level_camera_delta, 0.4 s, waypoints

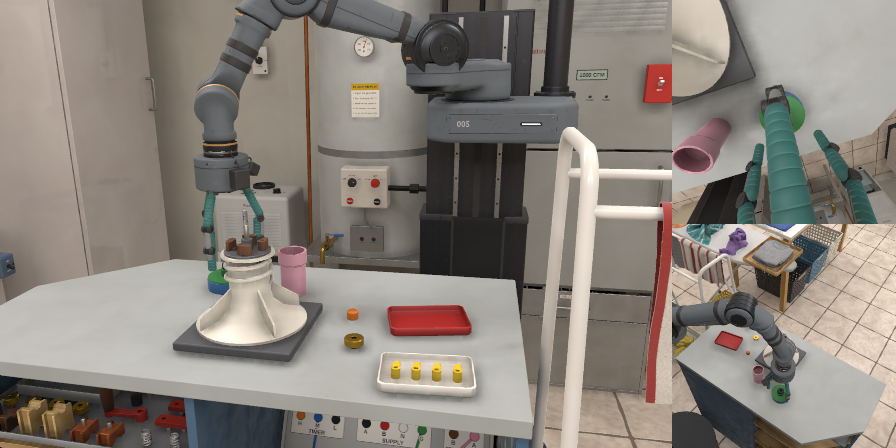R -220 373 1092, -1 100 -1, -98 -1 -20, 102. Camera 436, -1 28 96, 100 2 0

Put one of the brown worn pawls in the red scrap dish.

R501486499500500499500
